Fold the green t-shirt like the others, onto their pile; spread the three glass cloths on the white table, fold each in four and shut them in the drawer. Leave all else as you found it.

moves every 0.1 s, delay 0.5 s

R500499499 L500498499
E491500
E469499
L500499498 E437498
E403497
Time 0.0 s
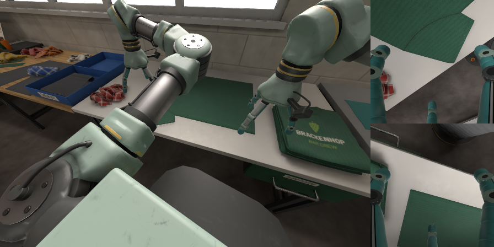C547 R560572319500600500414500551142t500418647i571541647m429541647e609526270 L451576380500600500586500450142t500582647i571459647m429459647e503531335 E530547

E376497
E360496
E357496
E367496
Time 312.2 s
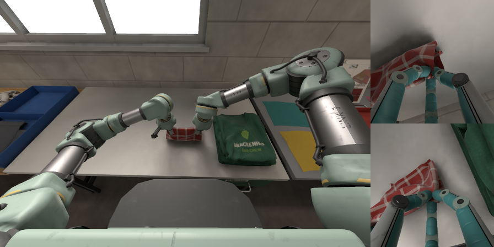C549 R520633355500595531549527417002t500491647i507505648m490505646e577537322 L477633355500595531400500500002t500505647i509494646m492493647e414590311 E500549

R500519474500504501500e499519502 L500519474
R500518474500504502500e497518502 L500518474
R500518473500505502500 L500518473
R500517473500505502500 L500516473
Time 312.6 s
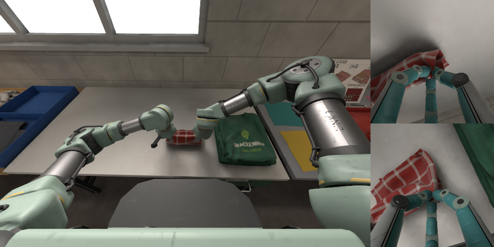C549 R520639347500595531546528416002t500491647i507505648m490505646e577541322 L477639347500595531400500500002t500505647i509494646m492493647e411594308 E500549

R500516471500505502500 L500516471
R500514471500505501500 L500514471
R500511469500504501500 L500511470e498514488
R500508469500503501500 L500508468
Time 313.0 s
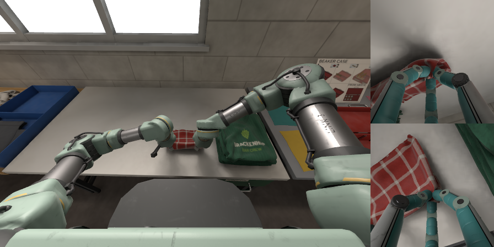C549 R520645339500595531541528413002t500491647i507505648m490505646e577547323 L477645339500595531400500500002t500505647i509494646m492493647e410599304 E500549

R500505469 L500505469
R500503472 L500503472
R500501477 L501501478
R500500486 L501500486
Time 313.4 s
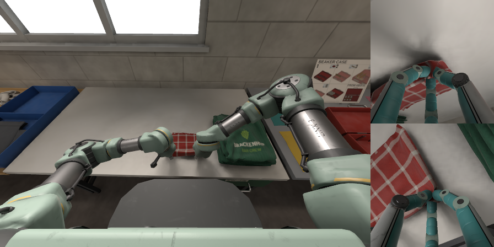C549 R520651330500595531536529411002t500491647i507505648m490505646e576553323 L477651330500595531400500500002t500505647i509494646m492493647e409604300 E500549

hold
hold
hold
hold
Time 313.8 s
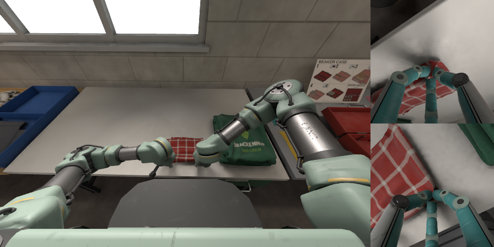C549 R520653321500595531534529411003t500491647i507505648m490505646e574558324 L477653321500595531400500500002t500505647i509494646m493493647e408607297 E500549

hold
hold
L501499500
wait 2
L501499499
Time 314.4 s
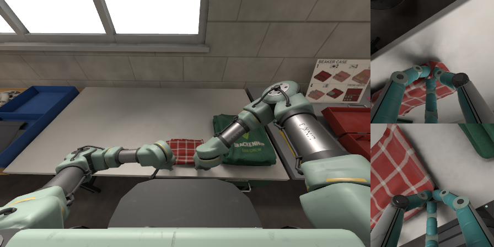C549 R520653318500595531534529411003t500491647i507505648m490505646e573559324 L477654319500595531400500500002t500505647i509494646m493493647e408608296 E500549

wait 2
R501499498t500519488i476485480m523487483 Lt500481487i477514483m523516482
Rt500504495i491494491m509495493 L500499498t500497494i491506492m508508492
R501499497t500488499i510505498m493505499 Lt500515499i508496499m491498499
R501499497t500482500i516509499m486509500 L500499497t500521500i514492501m484493500
Rt500481502i518511501m484511502 Lt500521500i517490502m482490501
R501499497t500490501i512507501m489507502 L500498497t500511501i510494502m489494502
Ri504503501m496502501 Lt500503500
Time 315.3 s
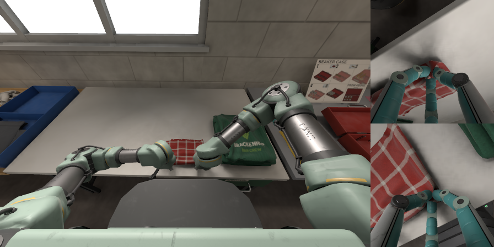C549 R520653318500595531534529411003t500491647i507505648m490505646e573559324 L477654319500595531400500500002t500505647i509494646m492493647e408608297 E500549

R501499497t500501500 L500498497
Ri499500500 Lt500499500m501500500
R500499497 L499499497i499501500
Rm501500500
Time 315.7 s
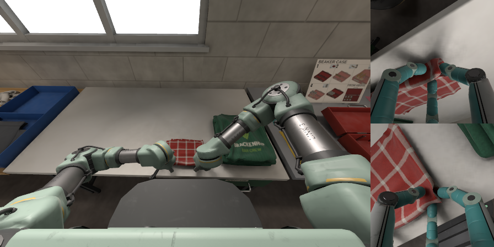C549 R521653318500595531534529411031t500475646i520511646m480512646e573559324 L477654318500595531400500500031t500525646i520488646m480488646e408608296 E500549

R500499497
L500499497
R501499497
Re499496501
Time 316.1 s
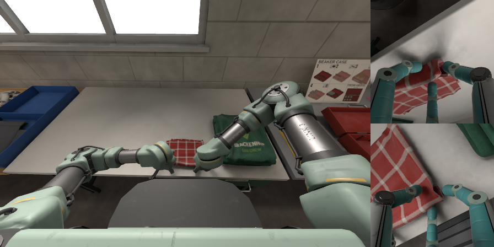C549 R521653317500595531534529411040t500473647i524514647m476514647e573559324 L477654318500595531400500500040t500528647i524486647m476486647e408608296 E500549

hold
hold
hold
hold
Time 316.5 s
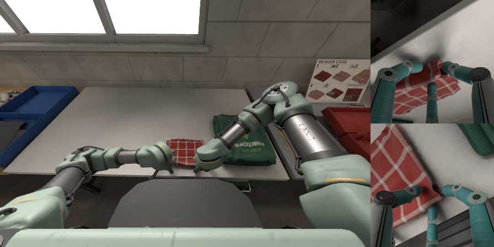C549 R521654317500595531534529411039t500473647i523514646m476514647e573559324 L477654317500595531400500500039t500528647i523487647m476486647e408608296 E500549

R502497494 L498497494
R503494490 L495493489
R505485488 L492485487
R506476489 L490476489
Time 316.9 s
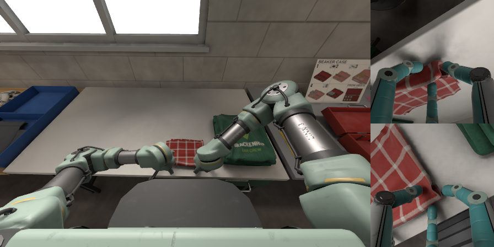C549 R521654317500595531534529411038t500473647i523514646m477514647e573558324 L477654317500595531400500500039t500528647i523487647m476486647e408608296 E500549

R506468493 L490468493
R505465496 L492464497
R504463499 L495462499e498468521
R503462500 L496461500e499466522
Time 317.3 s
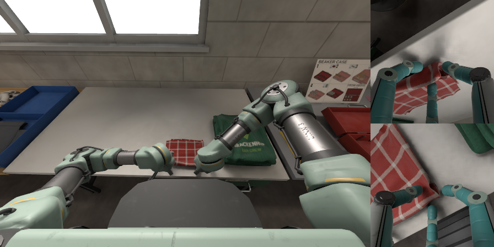C549 R521653315500595531534529411038t500473647i523514646m477514647e572558324 L476653315500595531400500500038t500528647i523487647m476486647e407608296 E500549

R503461501 L496461500e499464521
R502462500 L496462501e499462520
R502467500 L497467501e499467516
R501474500 L498474500e499474511
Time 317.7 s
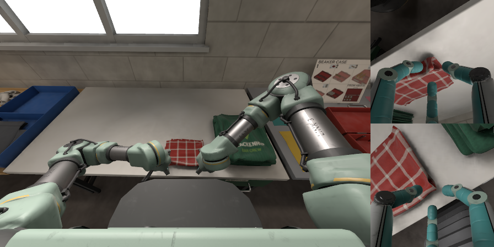C549 R523643313500595531534529411038t500473647i523514646m477514647e575552324 L473643314501595531400501500038t500528647i523487647m476486647e405601300 E500549

R501484500 L499483499
hold
hold
R500498499
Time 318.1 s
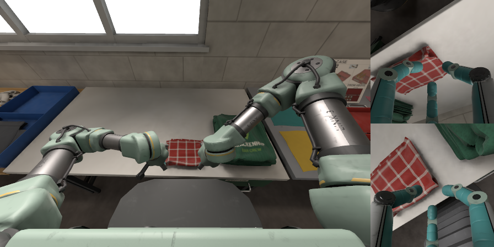C549 R524631313500595531534529411038t500473647i523514646m477514647e577541322 L472631314500595531400500500038t500528647i523487647m476486647e404589307 E500549

hold
hold
E508498
E530491
